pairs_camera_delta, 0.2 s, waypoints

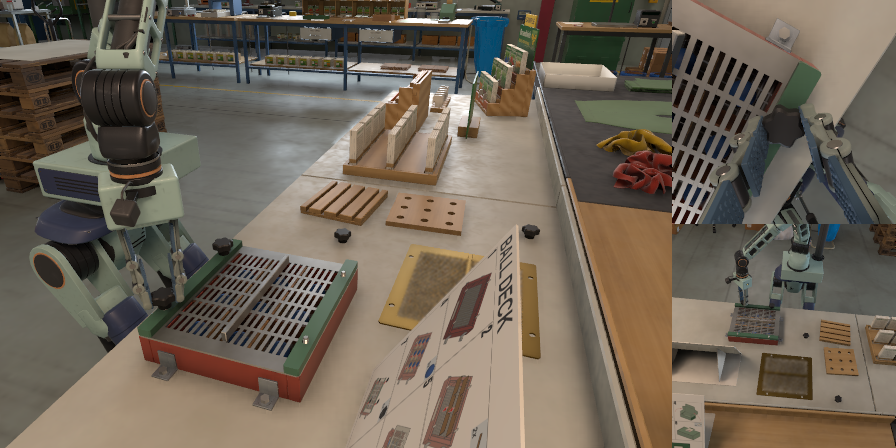R -258 97 689, 0 89 46, -91 19 -37, 31. Base. Camera 500, 0 -89 -46

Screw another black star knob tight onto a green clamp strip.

position x=-2 y=+4 z=+1 rotation rx=+0.0 ry=+26.6 rz=+13.9 grip=-31 | base forward=+0 left=+0 turn_left=+0.0
